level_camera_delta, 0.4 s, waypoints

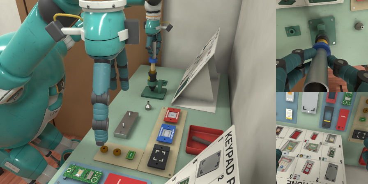R -45 195 308, 0 100 0, 9 0 100, 126, tips 0 -75 146, 12 74 147, -12 74 147. L 62 341 962, 1 100 4, -46 4 -88, 13, tips 0 14 145, 12 -16 146, -12 -16 146. Base. Camera 552, -1 49 87, 100 1 0

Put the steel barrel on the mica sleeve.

R501501501 L500508500500500500487t500483492i500515494m500516494 B500500500
